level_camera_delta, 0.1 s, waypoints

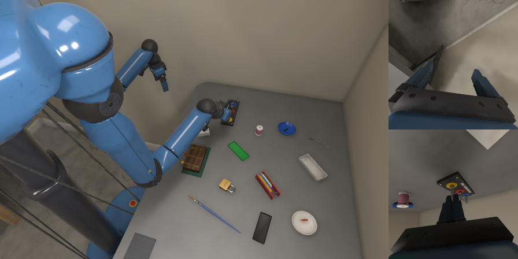R 115 774 756, 45 71 54, -77 0 64, 5. L -214 777 1003, 8 99 9, -50 -4 87, 94. Base. Camera 834, -4 76 65, 100 5 0

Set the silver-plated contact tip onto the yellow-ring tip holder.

R500503500499499501495 L500499500499499500500 B500500500
